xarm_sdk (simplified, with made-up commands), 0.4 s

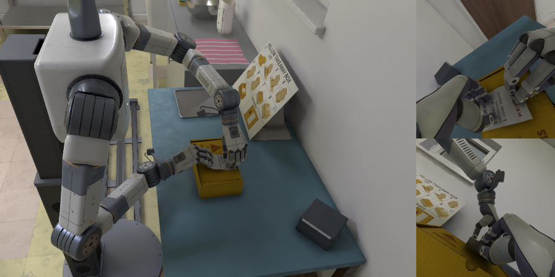R 394 6 904, 86 20 -47, 46 10 88, 0, tips 15 40 124, 21 51 126, 4 51 124, -12 47 121, -28 49 109. L 468 2 892, -1 3 -100, -22 98 3, 26, tips 15 -26 125, 21 -67 125, 4 -67 125, -12 -68 121, -28 -70 109. Base. Camera 196 -828 1761, 17 73 -67, 99 -15 8
right.set_servo_cartesian([393.8, 5.8, 904.2, 117.8, -0.2, 102.8])
right.set_gripper_position(0)
right.move_thumb(15.1, 39.9, 123.8)
right.move_index(20.7, 50.9, 125.7)
right.move_middle(4.5, 50.8, 123.8)
right.move_ring(-11.7, 46.5, 121.0)
right.move_little(-27.8, 48.7, 109.3)
left.set_servo_cartesian([468.2, 1.8, 891.7, 178.3, -0.1, -167.4])
left.set_gripper_position(226)
left.move_thumb(15.3, -26.4, 124.6)
left.move_index(21.1, -67.2, 125.0)
left.move_middle(3.7, -66.6, 125.3)
left.move_ring(-12.1, -68.2, 121.2)
left.move_little(-27.8, -70.1, 109.1)
base.move(0.0, 0.0, 0.0)

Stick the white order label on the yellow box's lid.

right.set_servo_cartesian([392.4, 6.3, 899.2, 117.8, -0.1, 102.8])
right.move_thumb(16.2, 49.5, 120.5)
right.move_index(19.7, 40.9, 121.7)
right.move_middle(4.8, 48.1, 122.5)
right.move_ring(-12.6, 46.2, 120.6)
left.set_servo_cartesian([467.5, 2.3, 880.6, 178.5, 0.0, -167.4])
left.set_gripper_position(233)
left.move_thumb(15.4, -26.1, 124.6)
left.move_index(21.1, -67.3, 125.0)
left.move_middle(3.7, -67.8, 125.9)
left.move_ring(-12.2, -68.5, 121.3)
left.move_little(-27.8, -70.6, 109.1)
base.move(0.0, -0.2, 0.0)
